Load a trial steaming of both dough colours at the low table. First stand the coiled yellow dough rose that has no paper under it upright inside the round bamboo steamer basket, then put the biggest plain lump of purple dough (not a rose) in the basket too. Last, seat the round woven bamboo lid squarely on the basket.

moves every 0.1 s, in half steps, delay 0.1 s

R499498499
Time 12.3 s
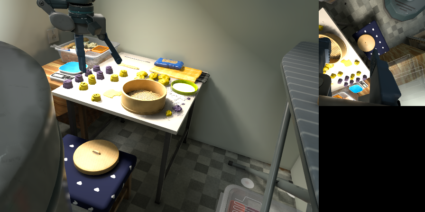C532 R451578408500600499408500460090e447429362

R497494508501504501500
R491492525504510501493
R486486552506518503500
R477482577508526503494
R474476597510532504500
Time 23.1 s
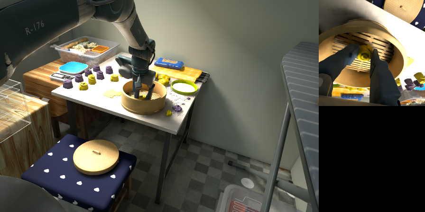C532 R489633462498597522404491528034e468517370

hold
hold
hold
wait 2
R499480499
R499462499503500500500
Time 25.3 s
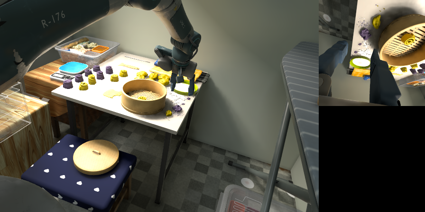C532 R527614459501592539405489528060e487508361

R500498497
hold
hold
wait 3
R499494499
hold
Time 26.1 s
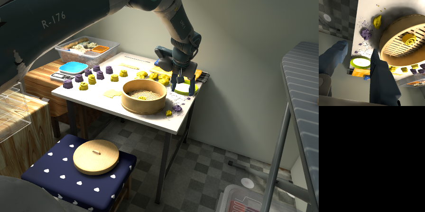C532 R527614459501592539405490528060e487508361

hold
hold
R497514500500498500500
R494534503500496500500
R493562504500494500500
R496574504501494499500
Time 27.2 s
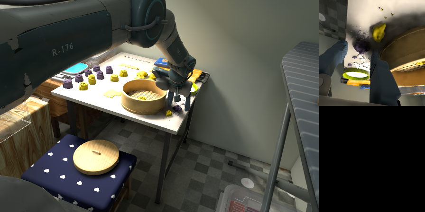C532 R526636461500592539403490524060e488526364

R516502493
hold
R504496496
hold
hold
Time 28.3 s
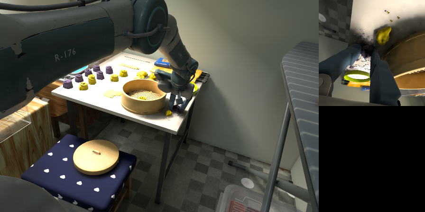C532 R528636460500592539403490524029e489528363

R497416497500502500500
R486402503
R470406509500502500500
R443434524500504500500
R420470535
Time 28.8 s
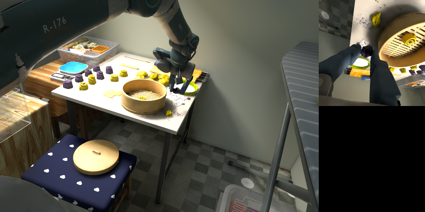C532 R524614462501592539404490525029e486511362

R406496543
R407504545500502500500
R412508541
R419508537501502501500
R439506526
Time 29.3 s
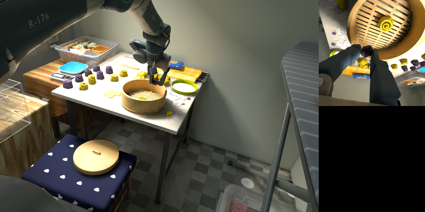C532 R502615474502592538404490528029e474511367

R460502516
R480498505
R493498501
R499496499
hold
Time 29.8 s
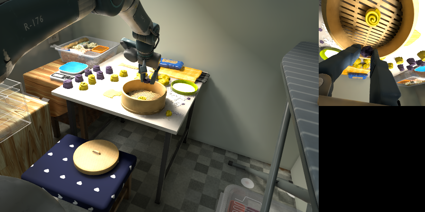C532 R494616477501592539405490528029e469514370

hold
R500510497
R500526494
R502546493
R500554494
R500556494
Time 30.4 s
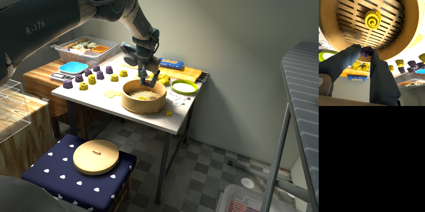C532 R495623477501592539405490528029e469520370

R500546497
R500532497
R497522497500500500527
R492508500
R487502501
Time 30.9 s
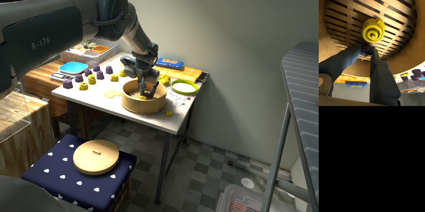C532 R495633476501592539405490528029e469527371

hold
hold
hold
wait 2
R497478497
R497458497503500500500
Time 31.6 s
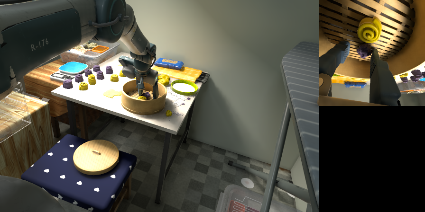C532 R493634477502592538405490528056e468527371

R499424499
R499406496504498499500
R495396489504496493500
R484406474504492487500
R467430457503486480500
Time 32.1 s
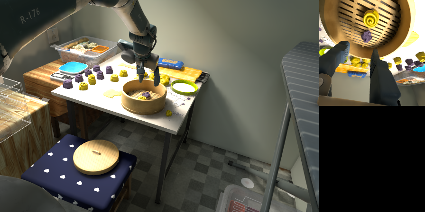C532 R492611475505590542403493525056e466504368

R455460438503480475497
R442486422505474476500
R435498415505470479496
R432508412505468485500
R438516418504468487500
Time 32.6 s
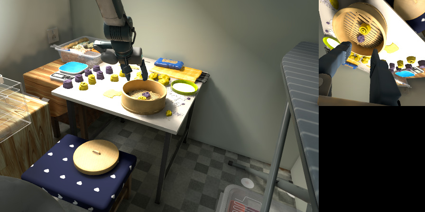C532 R479607458512587548401511504052e458485361

R460516444504478490500
R477512470503488497500
R482510484501492501500
R482508484500492503497
R485508484500492503497
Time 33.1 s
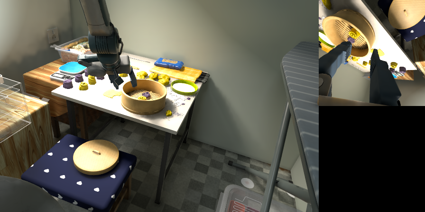C532 R470611448508585553402516489052e455478358

R489506486501492501497
R489508483501492501500
R488508484501494501500
R488508484503494500500
R488508484503492500500
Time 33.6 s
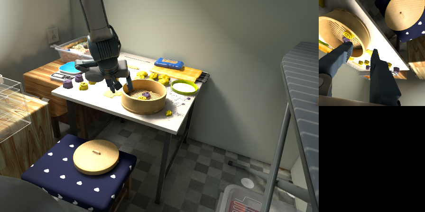C532 R467613445504584554403515483049e455478358

R481526477506486503500
R468556464510476507500
R463586458512472513497
R467596465512472519500
R474602473514474523500
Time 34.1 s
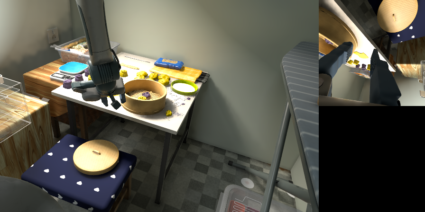C532 R460627437489580559406511467046e458485361

R478602477515476524500
R479600478515478527500
R479594481516478529500
R481590480518478527500
R482588481521480527496
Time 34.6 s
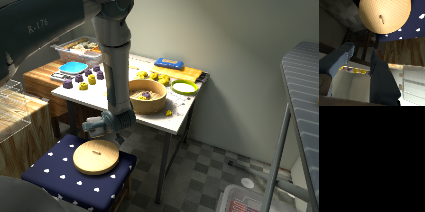C532 R454653432459566563414496449046e472515369

R485580484519482526500
R486574486519482523500
R489556488518486519500
R493538490514490512500
R496518496508494506500
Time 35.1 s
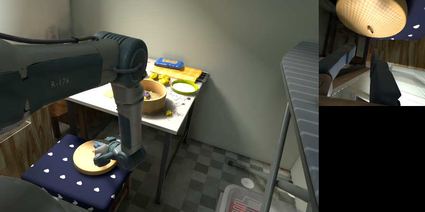C532 R450672428438545564425489435042e481549366

hold
hold
R501498499
hold
hold
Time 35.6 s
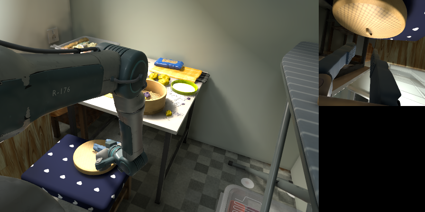C532 R450674428436542564426489433042e482555365

hold
hold
R499496499
hold
R500498500
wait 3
R490504507500494500500
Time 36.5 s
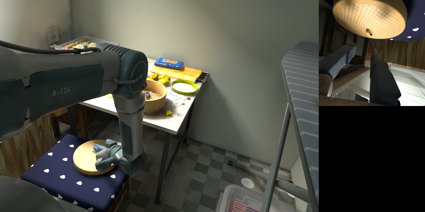C532 R450674428436542564426489433042e482555365

R480512517500488500496
R465526530500480500500
R458534537501474501495
R464542529501480499500
R481542518501488499500
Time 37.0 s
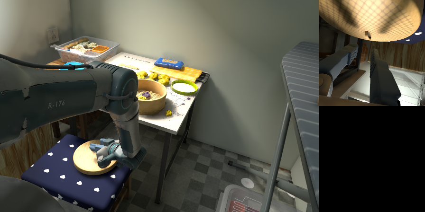C532 R443681435426542553438489423037e477565364

R496536510
R503528506
R504514504
R501506501500502500464
hold
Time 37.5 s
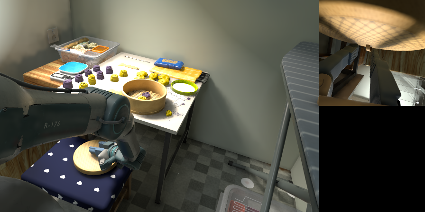C532 R442688438425541551440491420035e473579359

hold
hold
hold
hold
hold
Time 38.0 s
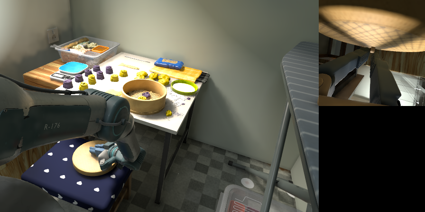C532 R442688438425541551440490420007e473580358

hold
R499482496
R497462494499502499500
R496432487
R491414473500500500500
R485402459500502500500
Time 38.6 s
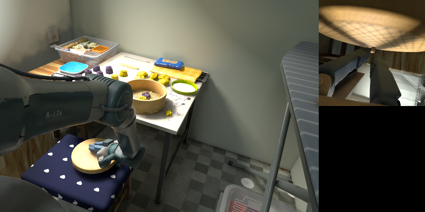C532 R442682436426542552439490421007e475569363

R478400449
R478398449501500501500
R481396454501502501500
R488390467
R493386481499502501500
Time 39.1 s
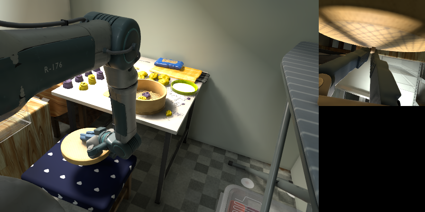C532 R438657425427542554437490423007e477537369

R497384494
R499384499501502501500
R499384499501502501500
R501386499501502501500
R507388504501502501500
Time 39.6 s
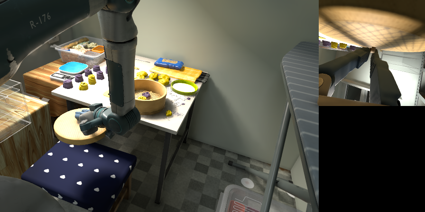C532 R437628423429542556435490425007e475508366

R515392513501504501500
R533404529500504500500
R551420545500504500500
R568448562501504501500
R578474569501504501500
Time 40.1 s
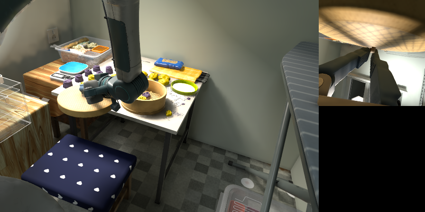C532 R444603429431542558432490427007e475487358

R581492572500504500500
R581498572500506500500
R581500572
R583502572501506499500
R583500572
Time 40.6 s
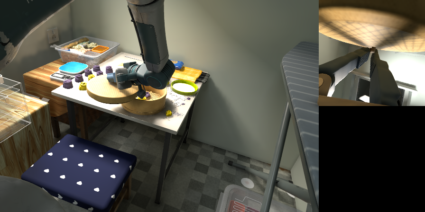C532 R465601448432542560430489429007e483497358

R579500571501506499500
R576500568
R568500562503506500500
R554500548
R535498530
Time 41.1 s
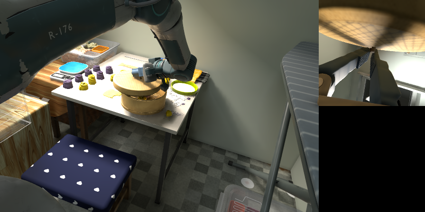C532 R486602466434542562428489431007e490515361

R517496514
hold
R499496499
hold
hold
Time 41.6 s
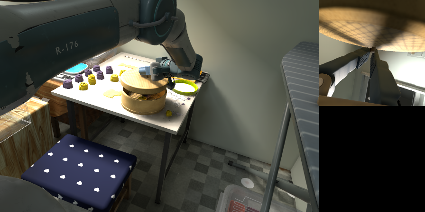C532 R491602470435542564427490432007e492522361

hold
R500510500
R501524504
R501530504
R501524501
R500520497
